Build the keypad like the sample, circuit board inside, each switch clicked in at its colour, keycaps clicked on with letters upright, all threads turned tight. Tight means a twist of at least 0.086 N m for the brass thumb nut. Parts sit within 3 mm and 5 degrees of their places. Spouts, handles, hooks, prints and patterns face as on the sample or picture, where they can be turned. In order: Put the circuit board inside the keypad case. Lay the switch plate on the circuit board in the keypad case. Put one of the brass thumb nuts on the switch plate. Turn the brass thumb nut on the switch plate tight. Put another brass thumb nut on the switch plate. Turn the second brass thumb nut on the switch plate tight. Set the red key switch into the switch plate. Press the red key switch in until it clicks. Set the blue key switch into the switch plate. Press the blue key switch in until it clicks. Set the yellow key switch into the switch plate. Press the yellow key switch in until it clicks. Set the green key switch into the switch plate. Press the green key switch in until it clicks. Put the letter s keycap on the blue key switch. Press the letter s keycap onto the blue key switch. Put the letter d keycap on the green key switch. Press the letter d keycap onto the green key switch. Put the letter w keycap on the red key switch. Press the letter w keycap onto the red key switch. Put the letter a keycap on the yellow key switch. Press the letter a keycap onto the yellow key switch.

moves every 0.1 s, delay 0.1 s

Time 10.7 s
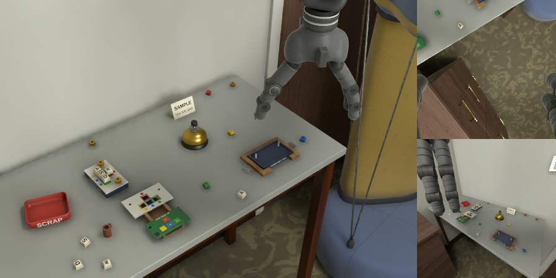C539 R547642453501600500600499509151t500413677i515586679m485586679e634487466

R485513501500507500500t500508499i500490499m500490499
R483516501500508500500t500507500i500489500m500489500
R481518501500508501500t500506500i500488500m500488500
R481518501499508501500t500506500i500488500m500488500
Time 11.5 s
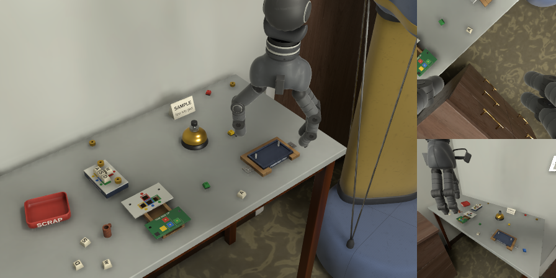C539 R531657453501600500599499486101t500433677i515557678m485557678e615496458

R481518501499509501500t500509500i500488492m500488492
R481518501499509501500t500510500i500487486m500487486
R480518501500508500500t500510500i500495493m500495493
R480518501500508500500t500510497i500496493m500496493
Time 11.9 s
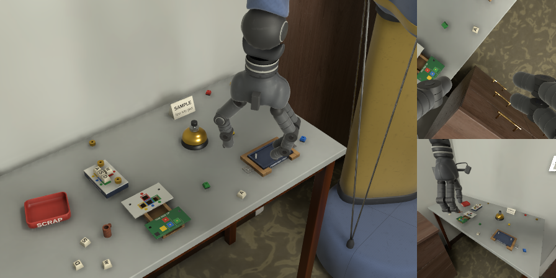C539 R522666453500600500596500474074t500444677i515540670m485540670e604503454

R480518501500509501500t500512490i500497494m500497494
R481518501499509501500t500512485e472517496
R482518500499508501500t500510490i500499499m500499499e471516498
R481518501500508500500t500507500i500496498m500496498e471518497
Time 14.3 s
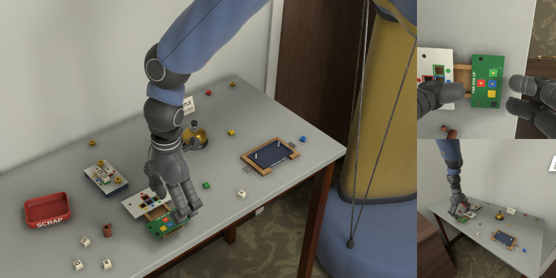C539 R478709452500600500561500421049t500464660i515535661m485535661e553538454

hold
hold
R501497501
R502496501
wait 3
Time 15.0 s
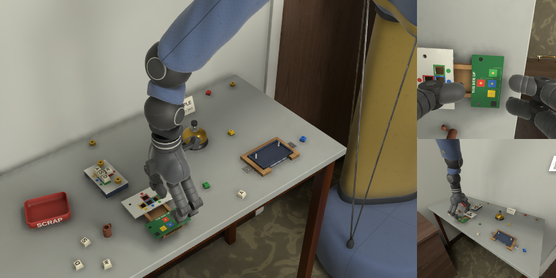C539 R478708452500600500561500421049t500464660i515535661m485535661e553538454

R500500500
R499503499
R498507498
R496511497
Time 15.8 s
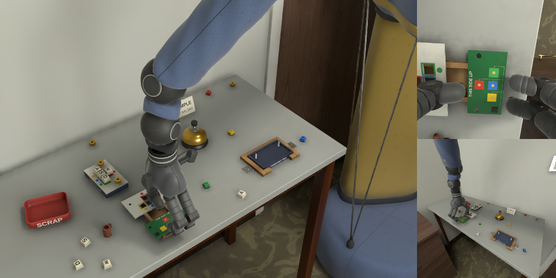C539 R476717449501600500561499421049t500464660i515535661m485535661e550545454

R502508501
R502504501
R501501501
hold
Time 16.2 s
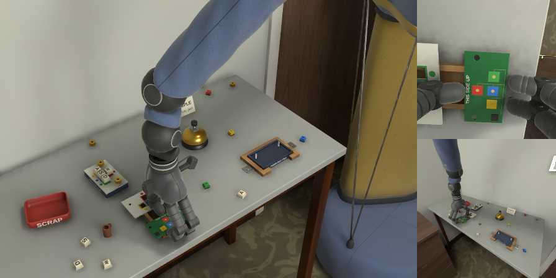C539 R476721449501600499561499421049t500464660i515535661m485535661e549548454

hold
R501495501
R501490501
R501483501
R501477501e498487505
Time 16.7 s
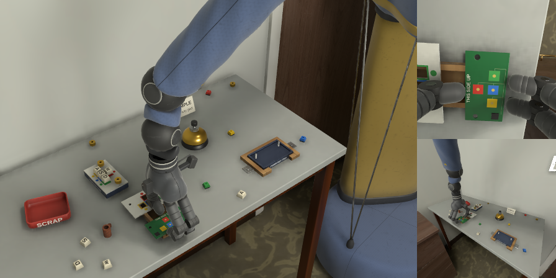C539 R476719449500600499561499421049t500464660i515535661m485535661e549547454

R501474501
R501475501
R501481501
R501488501
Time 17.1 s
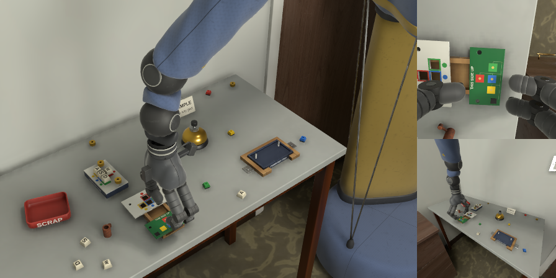C539 R476710449500600499561499421049t500464660i515535661m485535661e551539455

R500494501
hold
hold
hold
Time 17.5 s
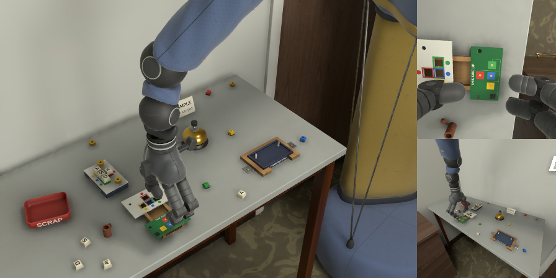C539 R476707449501600499561499421049t500464660i515535661m485535661e551537456

R501500501
R501502501
R501506501
R501509501
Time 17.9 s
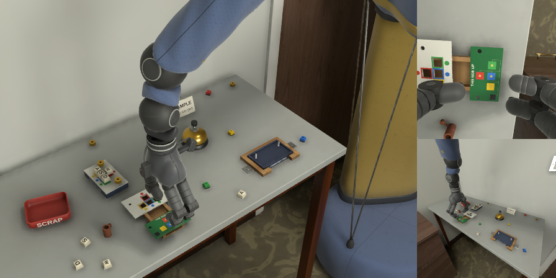C539 R476708449501600499561499421049t500464660i515535661m485535661e551538455

R501512502
R501513501499499500500
R501514501
R501513501
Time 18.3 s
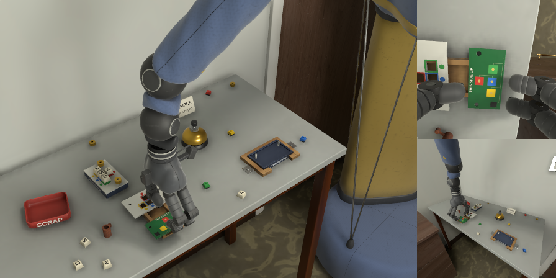C539 R476714449501600499562499422049t500464660i515535661m485535661e550542455

R501512501
R502510500
R502507501
R501503502
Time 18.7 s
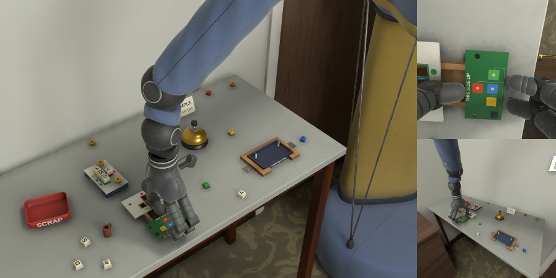C539 R476720449501600499562499422049t500464660i515535661m485535661e548547454

hold
hold
hold
Rt500505499i500495499m500495499
hold
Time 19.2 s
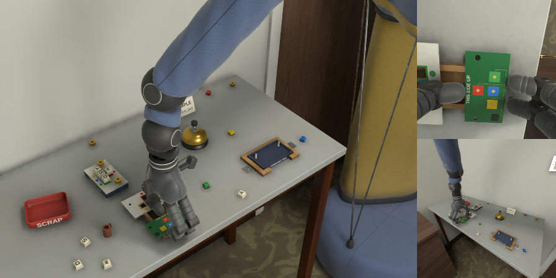C539 R476721449501600499562499422049t500464660i515535661m485535661e548548454

Rt500504499
Ri500499500m500495500
Rt500503499m500499500
Rt500505498i500498499m500498499
hold
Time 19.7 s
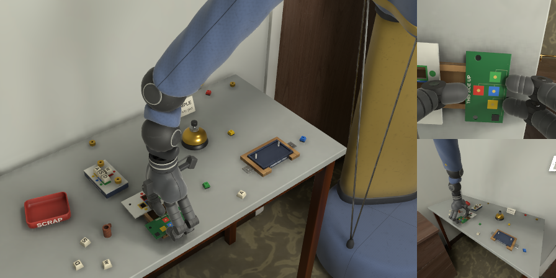C539 R476721449501600499562499422042t500467659i515531660m485531660e548548454

Ri500497499
Rt500504499m500497499
hold
hold
R501488501
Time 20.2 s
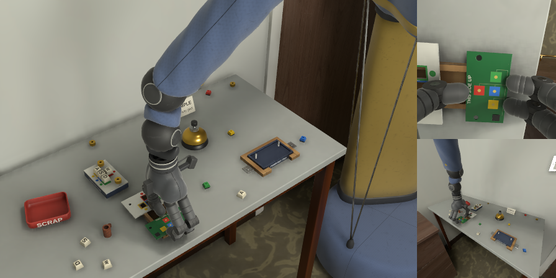C539 R476721449501600499562499422041t500468659i515532660m485532660e548548454

R503479502
R509478507
R515483514
R524490523
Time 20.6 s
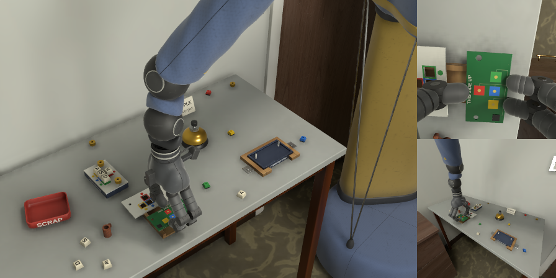C539 R479714451501600498562498422041t500468659i515532660m485532660e550542454

R532496531
R538499536501500500500
R541498539
R542498540
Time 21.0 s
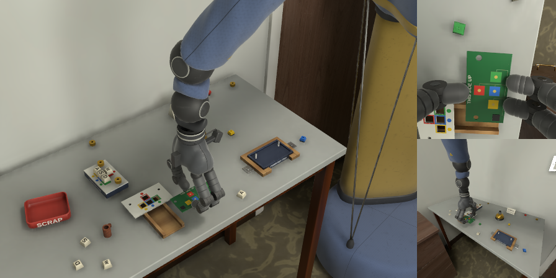C539 R492713464500600499562499422041t500468659i515532660m485532660e556537453

R543498541
R543499541501501500500e507498497
R542499540
R542498540
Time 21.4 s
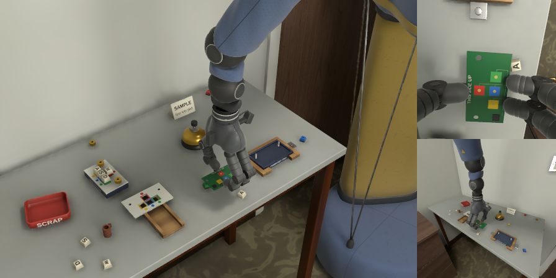C539 R510712482499600499561500421041t500468659i515532660m485532660e562534451

R543498540
R543499540
R542499539
R536498534501500500500e498507499
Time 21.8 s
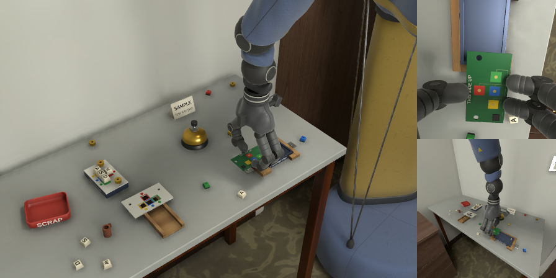C539 R528713498500600499561500421041t500468659i515532660m485532660e565535449

R530499529
R521503520
R513506512
R507504506
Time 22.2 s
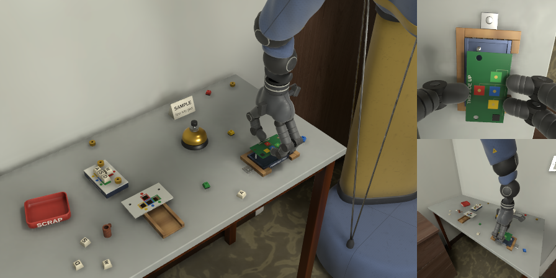C539 R540714509499600500562500421041t500468659i515532660m485532660e564538449

hold
hold
hold
R500499501
R500501501499500500500
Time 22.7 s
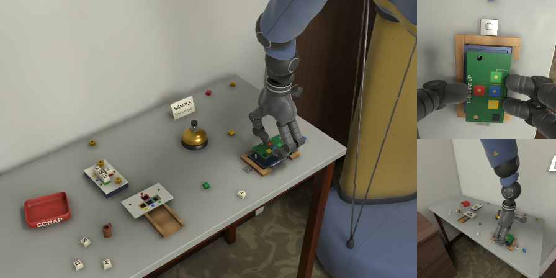C539 R541715510500600500561500421041t500468659i515532660m485532660e564540448

R499503501498499500500
R499504501
R500506501
R501507501
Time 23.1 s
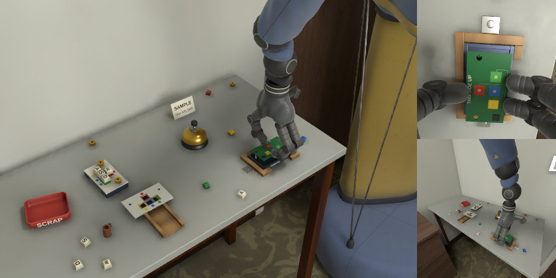C539 R540717510500600499562499422041t500468659i515532660m485532660e561542449

R501506501
R500505501
R500503501
R501501501
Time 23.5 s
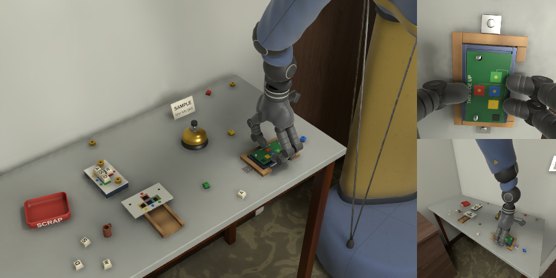C539 R540720510500600499562499422041t500468659i515532660m485532660e561545448

R501500501
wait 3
Rt500503499i500497499m500498499
Rt500500499i500500499m500500499
Rt500497500i500502500m500502500
Rt500496500i500503500m500503500
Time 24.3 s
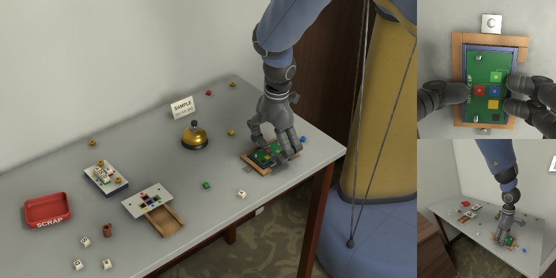C539 R540720510500600499562499422041t500468659i515532660m485532660e560546448

Rt500496500m500503500
hold
hold
hold
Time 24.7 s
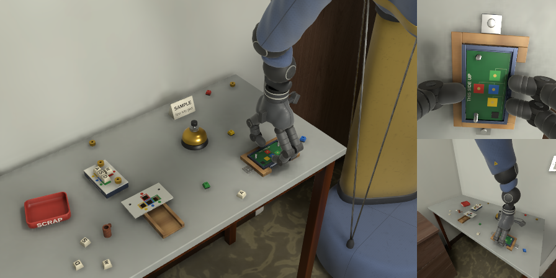C539 R540720510500600499562499422048t500464659i515534660m485535660e560546448

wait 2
R501490501t500497506i500509513m500508513
R499480500499499501500t500488517i500516518m500515518
R493475496499495501500t500476517i500523515m500523515
R485476493500491500500t500471511i500524507m500525507
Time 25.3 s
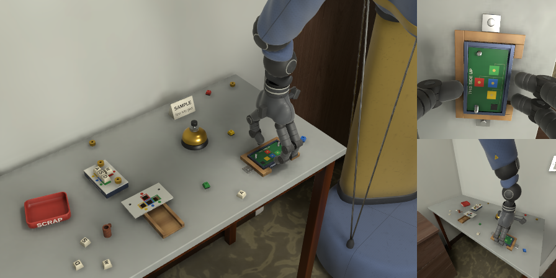C539 R539715509499600498563499423068t500456670i515547674m485547674e561542449

R474485487501485500500e502484505
R464495480501479500500m500510500
R456499476501474500500
R451499473500472500500
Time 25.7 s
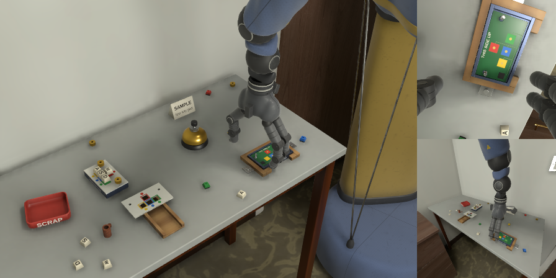C539 R526710502500600499581499441113t500431677i515567678m485567678e563535451

R450499473500471500500
R450498473500471500500
R451498473500471500500
R451499473500470500500e488517500
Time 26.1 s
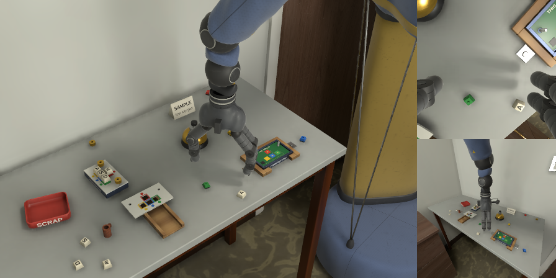C539 R505710490501600500598499481114t500431677i515567678m485568678e561538450

R450499473499470500500
R450498473499471500500
R450499473499471500500
R452498473499472501500
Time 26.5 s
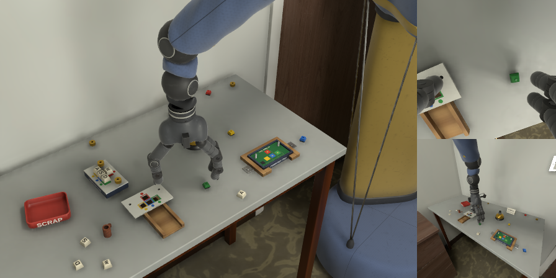C539 R483710478502600500597498526114t500431677i515567678m485568678e556545450

R458498477499476501500
R465498482499480500500
R476498488499486500500
R486498493499491501500
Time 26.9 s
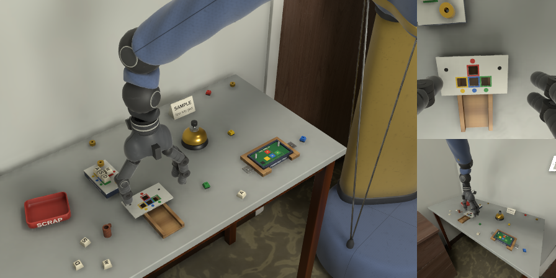C539 R465710468503600501582497557114t500431677i515567678m485568678e550554452

R495498497499496501500
hold
hold
R501499501
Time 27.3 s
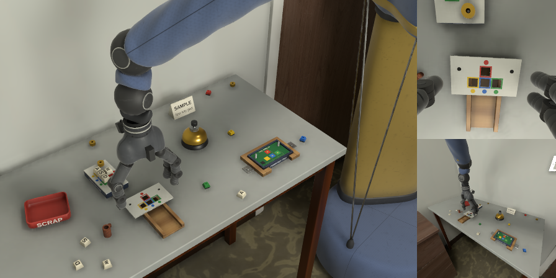C539 R463710467502600501579498562114t500431677i515567678m485568678e548556452

hold
hold
R501499501
R501501501
R501504502499500501500
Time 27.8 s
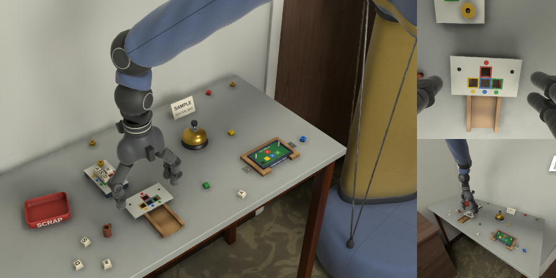C539 R463711467502600500579498561114t500431677i515567678m485568678e548556452

R500506502
R500508502499499501500
R501510502
R501510502
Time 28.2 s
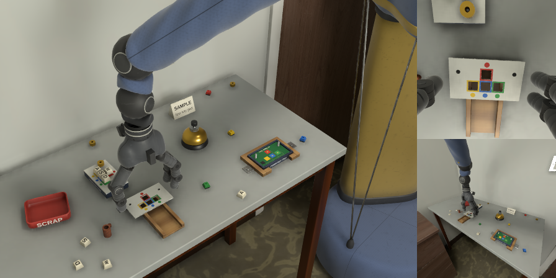C539 R462714467501600499579500562114t500431677i515567678m485568678e548559452

R501508501e493508503
R501505501
R501502501
hold
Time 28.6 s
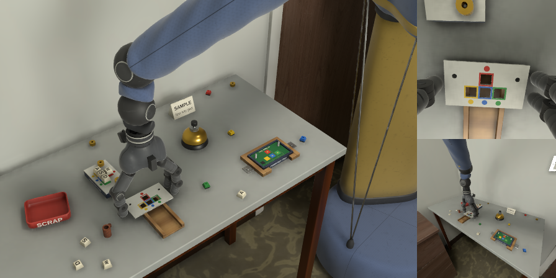C539 R462718467501600499578500562114t500431677i515567678m485568678e547561452

hold
hold
Rt500507500i500496500m500495500
hold
Ri500496500m500495500
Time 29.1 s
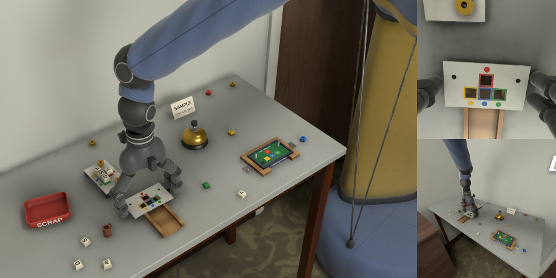C539 R462718467501600499578500562109t500434677i515566678m485566678e546561452

Rt500497500i500496500m500495500
Rt500499500i500499500m500498500
Rt500504500i500497500m500496500
Rt500510501i500494501m500495501
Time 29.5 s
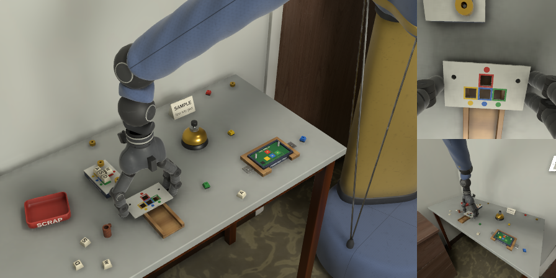C539 R462718467501600499578500562107t500434677i515563678m485562678e546561452

hold
Rt500510500i500492500m500492500
Rm500492500
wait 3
R501488501
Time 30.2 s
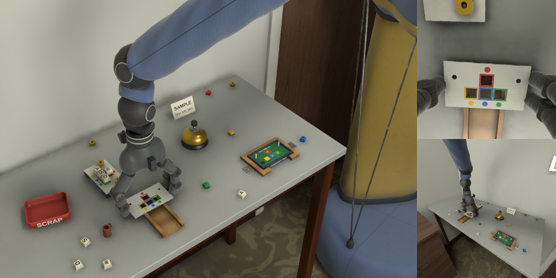C539 R462718467501600499578500562103t500436677i515562678m485562678e546561452

R503479502
R510475505
R518478510
R529485516
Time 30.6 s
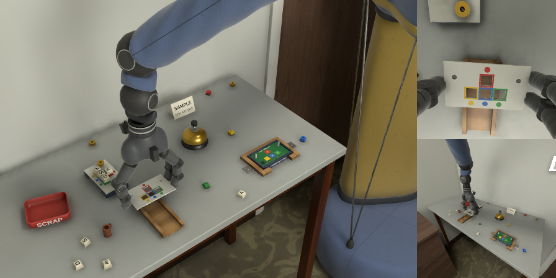C539 R465711468501600499578500562103t500436677i515562678m485562678e549556452

R538494522500500500500
R545499525
R550499528e522496490
R552498529e521496491
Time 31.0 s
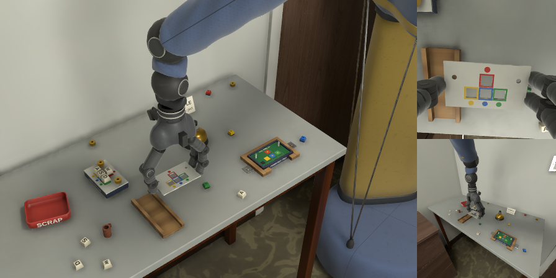C539 R482709477500600498578501562103t500436677i515562678m485562678e559552447

R553498529e521498491
R552499529e519499492
R552499529
R552498529
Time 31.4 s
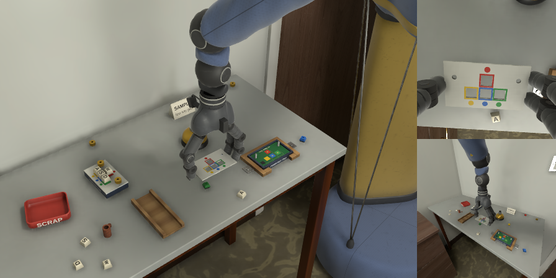C539 R504709490500600498578501562103t500436677i515562678m485562678e569549443

R551498529
R551499529e514503494
R550499528e512504495
R544499525e510503495
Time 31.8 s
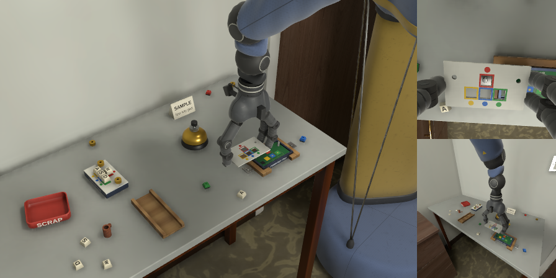C539 R526709502500600499578501562103t500436677i515562678m485562678e577549441

R537499520
R525503514500500500500
R515507509
R507509505501500499500
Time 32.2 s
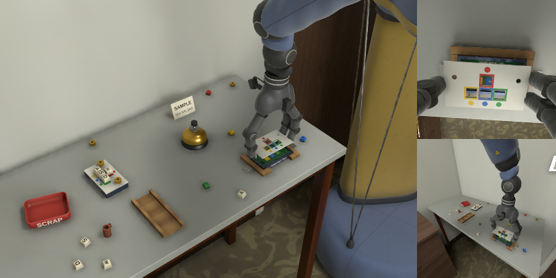C539 R539710509499600498578502562103t500436677i515562678m485562678e581551439

R502509502
R501505501
hold
hold
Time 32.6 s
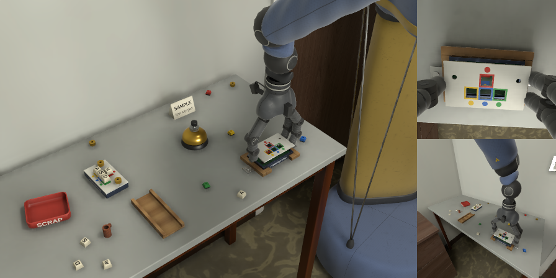C539 R540713510500600499578500562103t500436677i515562678m485562678e581556438

hold
R500500501499500500500
R499503501
R500506502499500500500
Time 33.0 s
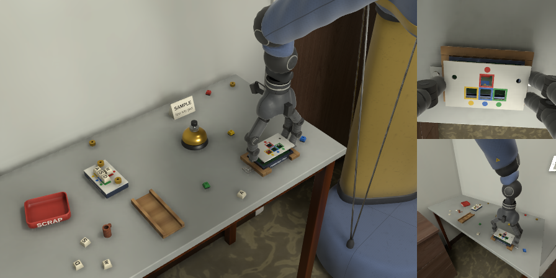C539 R540714510500600499578501562103t500436677i515562678m485562678e580556438

R500507502499500500500
R501505501
R501503500
hold
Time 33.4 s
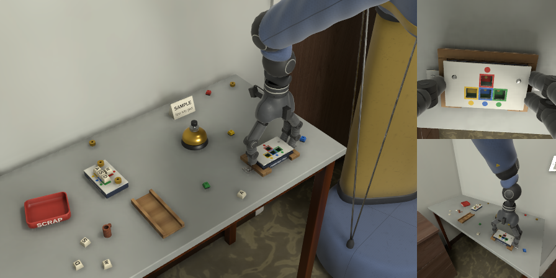C539 R540717510501600498578501562103t500436677i515562678m485562678e578559439

R501501501499500500500
hold
hold
Rt500507501i500495501m500495501
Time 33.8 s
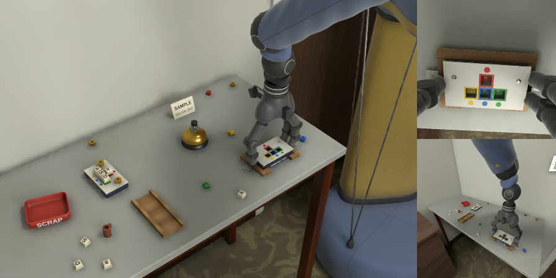C539 R540717510501600498578500562103t500436676i515562678m485562678e577559439

Rt500502500i500498500m500498500
Rt500499500i500501500m500501500
Rt500498500i500502500m500502500
Rt500497500i500504500m500504500
Rt500497500i500505500m500505500
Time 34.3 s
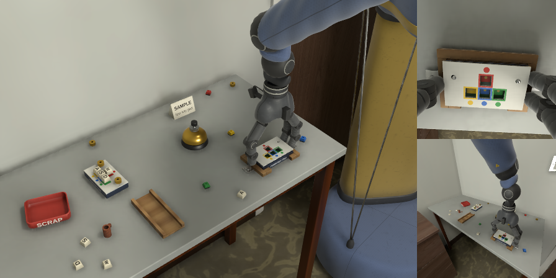C539 R540717510501600498578500562106t500434676i515562677m485562678e577559439

hold
Rt500499500i500505500
hold
hold
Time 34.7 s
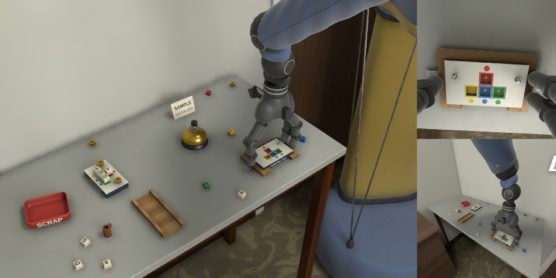C539 R540717510501600498578500562112t500431676i515565677m485567678e577559439

hold
Ri500501501
Ri500500501
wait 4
Ri500499500
hold
hold
R500495501t500509500i500492500m500491500
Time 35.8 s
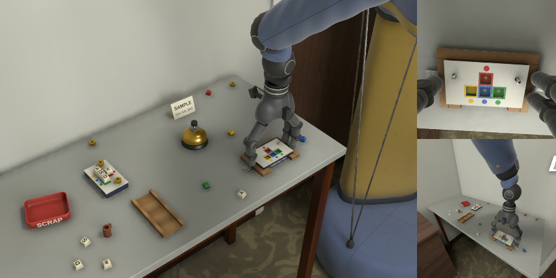C539 R540717510501600498578501562114t500431677i515568678m485567678e577559439

R500488500500499500500t500512500i500488500m500488500
R501476500500496501500t500511500i500488500m500488500
R502467501500491501500t500507500i500488500m500488500e509471503
R502467502501483501500t500504500i500488499m500488497e513473502
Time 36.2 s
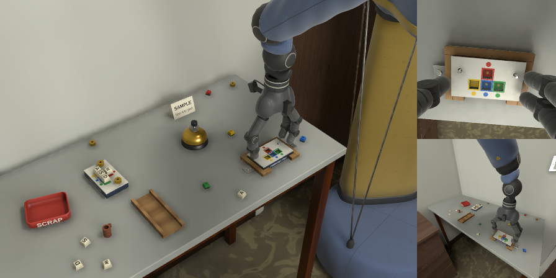C539 R540710510500600498576501565091t500442677i515556678m485555678e579555439

R501473501502475501500t500504500i500488494m500488493e517480500
R500483500502466502500t500506500i500488489m500488488e520492496
R501492500503461502500t500510496i500487483m500487485e520502495
R501497501504459502500t500512491i500489488m500489489e520507494
